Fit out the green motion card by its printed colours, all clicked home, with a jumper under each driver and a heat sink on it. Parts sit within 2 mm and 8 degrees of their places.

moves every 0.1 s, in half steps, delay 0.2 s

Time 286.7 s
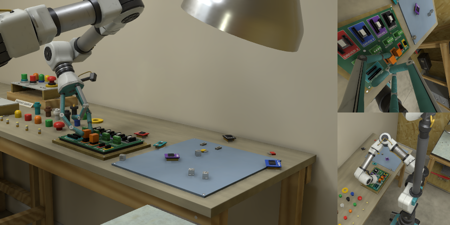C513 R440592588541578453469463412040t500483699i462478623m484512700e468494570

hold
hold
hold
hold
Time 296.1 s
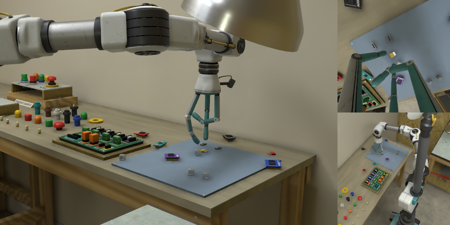C513 R532595576499600500490500401055t500469700i462478623m477514700e488510499

R496496499
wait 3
Rt500505501m505497500
hold
Rt500506500m504497500
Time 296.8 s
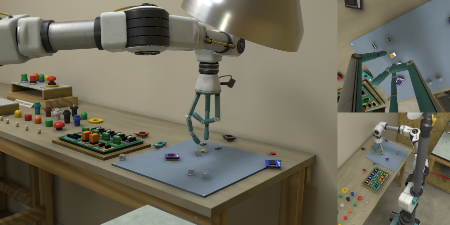C513 R532595576500600500490500400053t500470700i462478623m478513700e488509498

Rt500507499
Rm501499500
hold
hold
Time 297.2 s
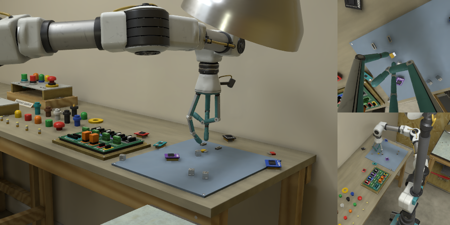C513 R532595576500600500490500400044t500479700i462478623m482510700e488509498

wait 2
R496502499
R496506499500502500500
R495516498500504500500
R497524499
R497528499
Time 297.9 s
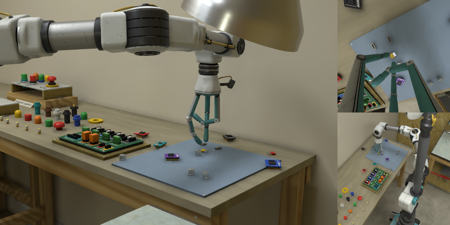C513 R532596576500600500489500401043t500480700i462478623m483510700e488510498

R497524499
R496514499
R496506499
hold
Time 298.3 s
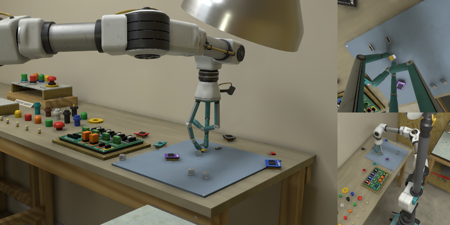C513 R532601576500600500488500401043t500480700i462478623m483510700e488512499

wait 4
Rt500504500m504498500
hold
Rt500504500m504498500
Rt500505500m505497500
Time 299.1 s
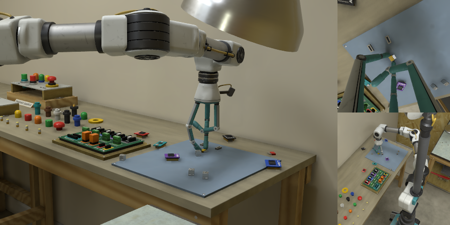C513 R532601576500600500488500401040t500482700i462478623m485509700e488512499

hold
Rt500505500m505496499
Rt500505500m505495499
Rt500505499m505494498
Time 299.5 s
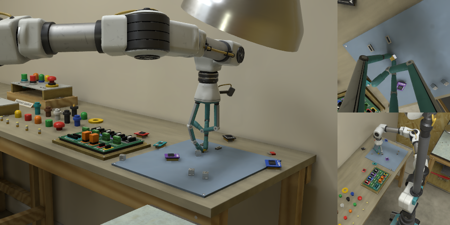C513 R532601576500600500488500401034t500487700i462478623m489507700e488512499

Rt500505499m505493498
Rt500506497m505492497
Rm504491497
hold
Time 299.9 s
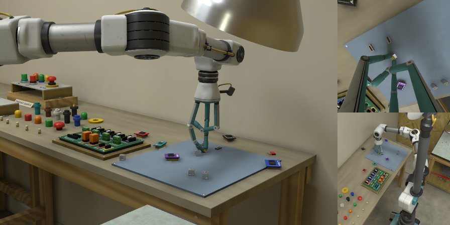C513 R532601576500600501488500401033t500488700i462478623m489507700e488512499

hold
R497498499
R497494499
R497486499
R496476499
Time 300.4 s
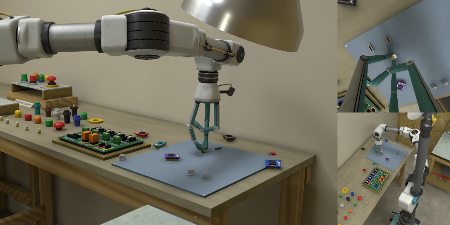C513 R532601576500600500488500401033t500488699i462478623m489507700e488512499

R496472501
R496474501
R498480501
R497486499
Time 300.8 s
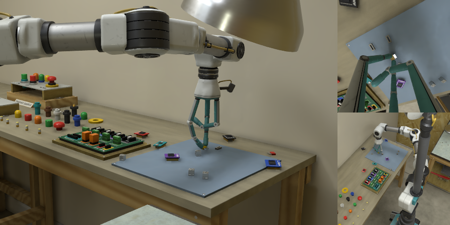C513 R532597576500600500488500401034t500488699i462478623m488507700e488511498

hold
hold
hold
hold
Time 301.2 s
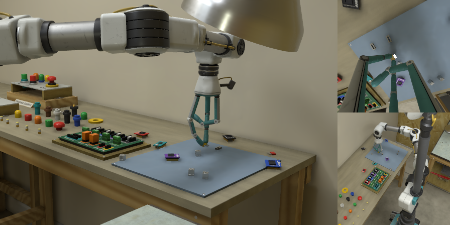C513 R532596576500600500488500401034t500488699i462478623m488507700e488510498

hold
R497496503499496498500
R498496505499490498500
R496496514500472500500e502494516
R497498522500452500500e506500528
R496498531500432500500e506502534
R498498537500418500500e505504538
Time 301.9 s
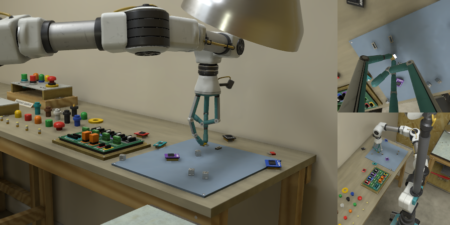C513 R532596578500600500503500400034t500488699i462478623m488507700e489509500

R498494541500408500500
R498496541500406500500
R496498544500404500500
R498498543500406500500
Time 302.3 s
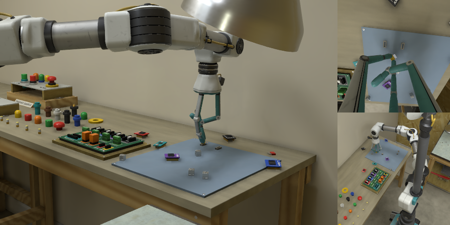C513 R532596585500600500554500416034t500488699i462478623m488507700e489510507

R498496541500408500500
R496496537500416500500
R496496531502430499500
R496496525502446499500
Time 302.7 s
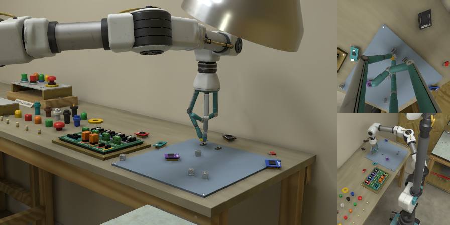C513 R532596592499600499591500458034t500488699i462478623m488507700e490511515

R498498513500466500500
R498498507500482500500
hold
R496496501
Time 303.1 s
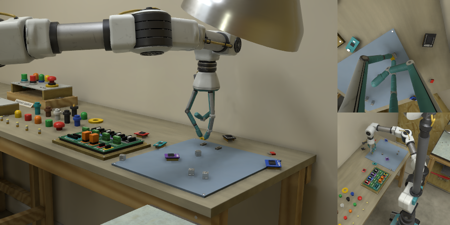C513 R532596596499600500598500482034t500488699i462478623m488507700e490512518

hold
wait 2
R497500499
R497504499
R497512499
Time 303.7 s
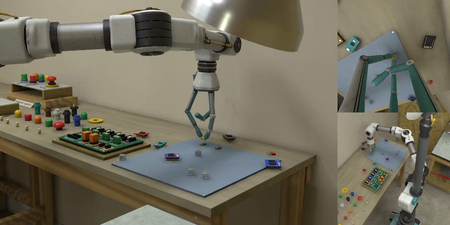C513 R532596596500600500599500483034t500488699i462478623m488507700e490512518

R497514499
R496512499
R496506499
hold
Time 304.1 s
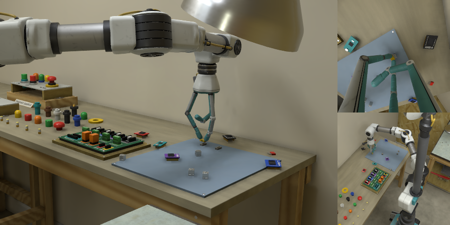C513 R532598596499600500599501483034t500488699i462478623m488507700e490513518

hold
hold
Rt500497499m496502500
Rm497502499
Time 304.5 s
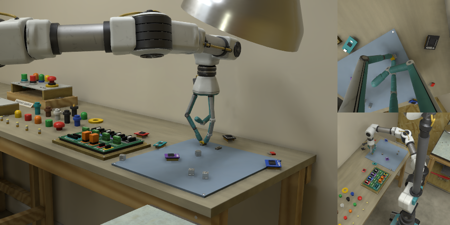C513 R532599596500600500599500483034t500488699i462478623m488507700e490513518

Rt500497499
Rt500494501m496503500
Rt500493501m495503500
hold
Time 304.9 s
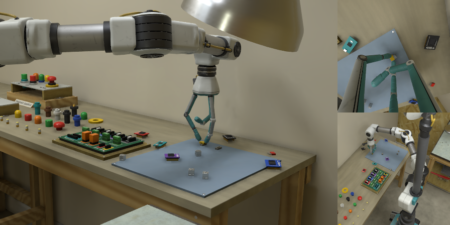C513 R532599596500600500599500483039t500484698i462478623m485509699e490513518

hold
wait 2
R496498499503498497500
R495498498508500493500
R493498492521502480500e499494432
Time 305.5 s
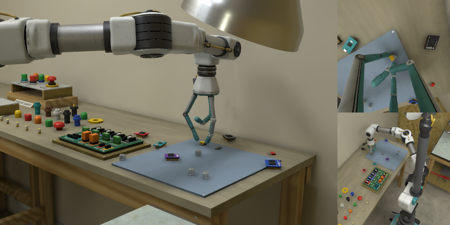C513 R532599596500600500599500483046t500478699i462478623m481511699e490513517

R492498488534504469500
R486500484550504457500
R483506481562504446500
R481508481565504445500
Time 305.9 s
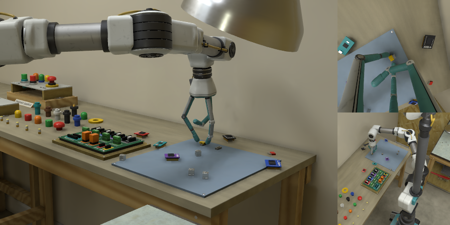C513 R533599595513598514598489481046t500478699i462478623m481511699e489512500

R478508485564504448500
R480506490552502456500
R483506493541502466500
R489502498526500478500
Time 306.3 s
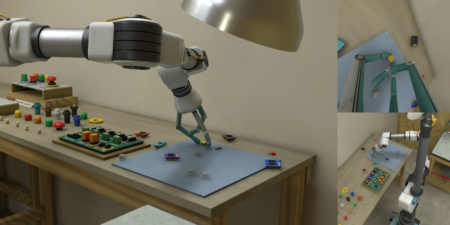C513 R532600594544576547589467469046t500478699i462478623m481511699e482518475

R493500498515500488500
hold
R498498501
hold
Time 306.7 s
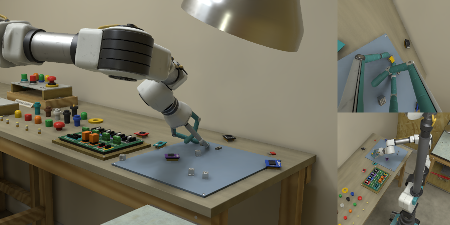C513 R531600594553562558585461464046t500478699i462478623m481511699e479520471

hold
hold
Rt500506500m505497500
hold
Rm505497500
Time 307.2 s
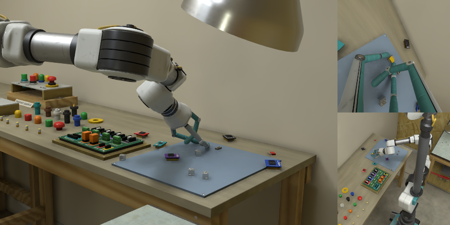C513 R531600594554562558584461463046t500479699i462478623m481511699e480520471

Rt500502500m505497500
Rt500503500m505497500
Rt500504500m505496500
Rt500505500m506495499
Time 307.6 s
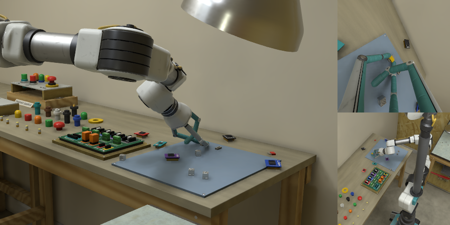C513 R531600594554562558584461463039t500483700i462478623m486509700e480520471

Rt500506499m507493497
Rt500506498m507491496
Rm506490497
hold
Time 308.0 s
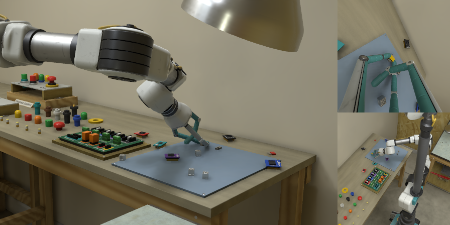C513 R531600594554562558584461463037t500484701i462478623m488509701e480520471

hold
R496494499
R496492499
R496484499
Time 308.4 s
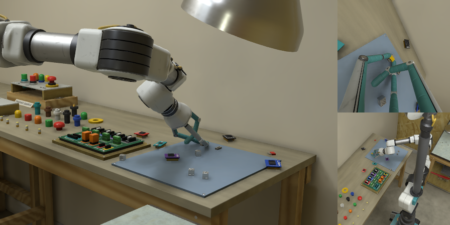C513 R531600594554562558584461463037t500484700i462478623m487508701e480520471

R498476501
R498472501
R498474501
R497482499
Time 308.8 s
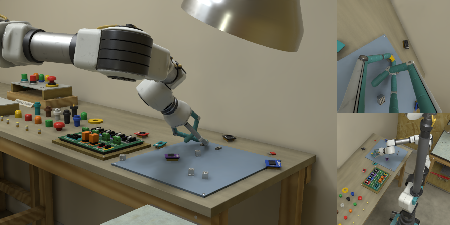C513 R531597594554562558584461463037t500484700i462478623m487508701e479520470

R497488499
hold
hold
R496496501
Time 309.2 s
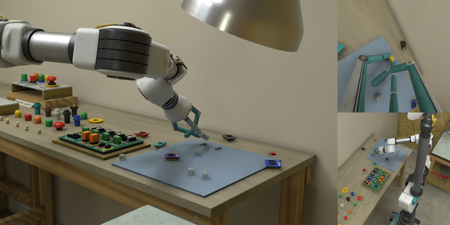C513 R531595594554562558584461463037t500484700i462478623m487508701e479519469

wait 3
R497496499501502502500
R497496499503504509500
R500496500507512525500
R503494501509522543500
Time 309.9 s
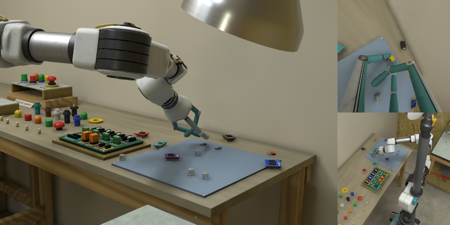C513 R531594594553562558585462463037t500484700i462478623m487508701e479519469

R505492502511532562500
R506490504511542574500
R508490504510548581500e517492536
R506490504506552583500e520490546
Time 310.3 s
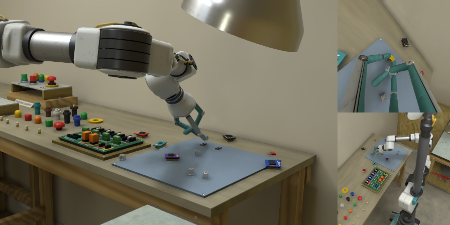C513 R532595594542572554585489449037t500484700i462478623m487508701e480519472

R506492504502556582500
R506492504496560580500
R506492506489564576500
R506494506484564574500
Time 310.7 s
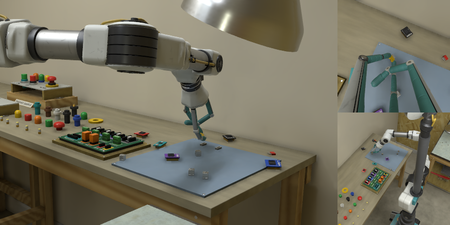C513 R532595594518587547558529424037t500484700i462478623m487508701e484517481

R505494507477562567500
R504496505477558561500
R503494503477548548500
R503498501480538535500
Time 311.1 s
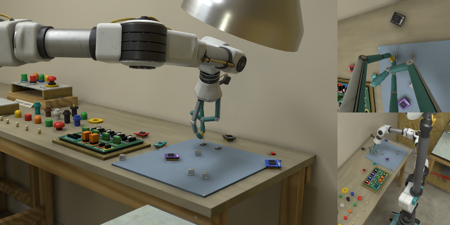C513 R532595594493593535509536407037t500484700i462478623m487508701e488516496

R500502500486524520500
R498510501491512512500
R497512499
R497514499
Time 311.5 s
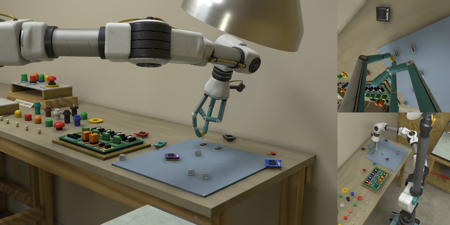C513 R532595594480594528482524405037t500484700i462478623m487508701e490517505

R497508499
hold
hold
hold
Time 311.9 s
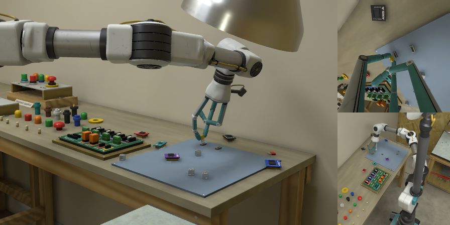C513 R532598594478594527481523405037t500484700i462478623m487508701e490518506

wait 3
R497498499
R499500496500502500500
R501502496e499500504
R499504498
hold
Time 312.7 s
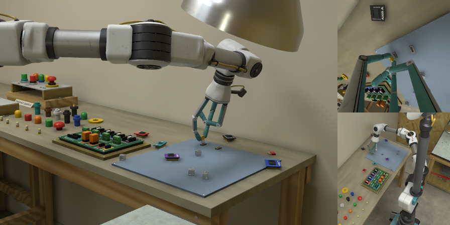C513 R532598594478594527480523405037t500484700i462478623m487508701e490518506

hold
R497500499501500502500
R497500497503500503500
R497498497505500507500
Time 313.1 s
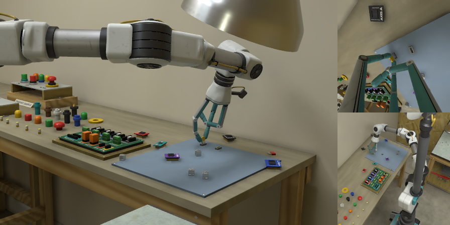C513 R533599594478594527480523405037t500484700i462478623m487508701e490518506

R497498497506502511500
R499498496509502518500
R501502496511502524500
R506506494513502530500
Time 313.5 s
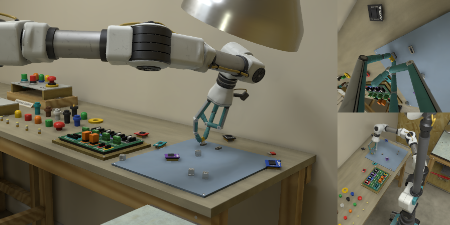C513 R532599594472591531478525406037t500484700i462478623m487508701e490520507

R507506495513502531500
R505506496512500528500
R501506497509500520500
R499502498
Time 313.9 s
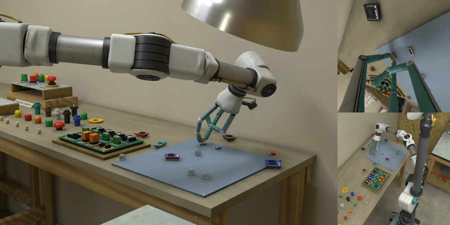C513 R533600593457582538472528408037t500484700i462478623m487508701e490528515

R497500499
R497500499
hold
hold
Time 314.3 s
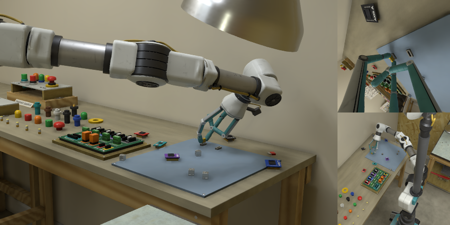C513 R534601593453579540471529409037t500484700i462478623m487508701e489531519

hold
hold
hold
hold
hold
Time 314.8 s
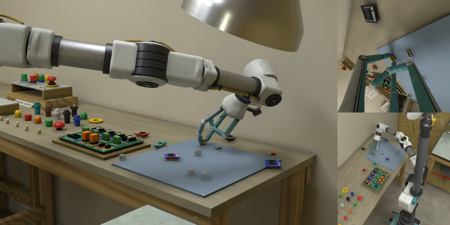C513 R534601593453579540471528409038t500484700i462478623m487508701e489531520

hold
R491496499
hold
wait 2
Rt500494499m495503500
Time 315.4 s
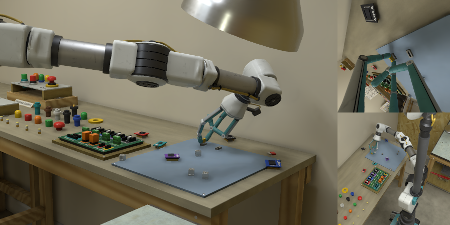C513 R533601593453579540471528409037t500484700i462478623m487508701e489531519

Rt500495499m494503500
Rt500495499
Rt500496500
Rt500498500m499501499
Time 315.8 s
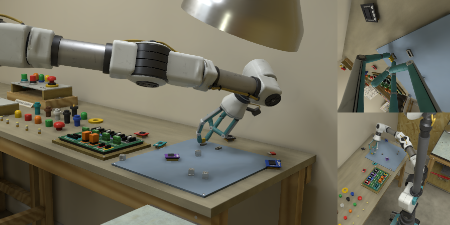C513 R533601593453579540471528409044t500479699i462478623m482510701e489531519

Rt500500501m500500499
hold
Rt500501500
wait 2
R493496498501498497500t500498500i536521564m498501500
R494494500502492493500i547527572
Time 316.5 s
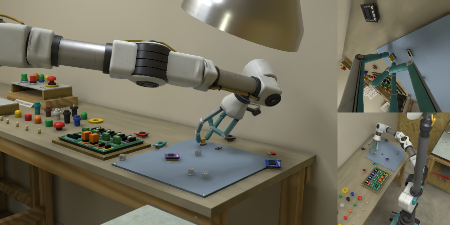C513 R533601593453579540471528409046t500478699i462478623m481511700e489531519

R492488501502480480500t500499500i549528552
R489480504501466466500i531518518
R486474507498450452500
R484470510497436444500
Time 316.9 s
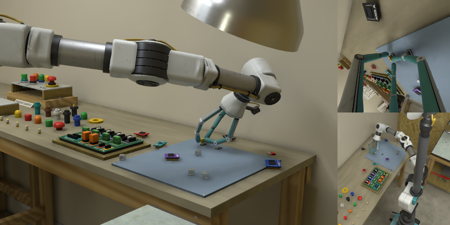C513 R533600593456582537480531407027t500476699i510506694m479512700e490527516

R483470512492426441500
R484470510489424445500
R484470510486424450500e497444510
R486474509482430455500e498454520
